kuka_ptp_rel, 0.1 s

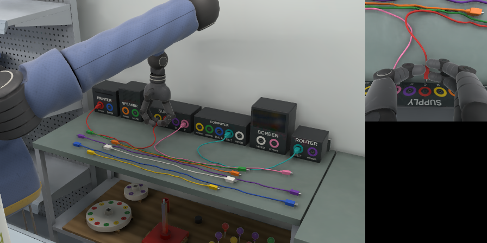R joints 108 18 -120 96 -66 19 66, 768 -33 47, -8 -1 -100, -19 98 0, 2, tips 0 -13 158, 15 9 161, -15 15 158. Torso joints 674. Base. Camera -396 -1181 824, 68 60 -42, 65 -76 -2

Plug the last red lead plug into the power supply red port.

PTP_REL {A1 -0.05, A2 -0.28, A3 -0.04, A4 -0.88, A5 -0.13, A6 0.34, A7 -0.55}
GRIP(0.0)
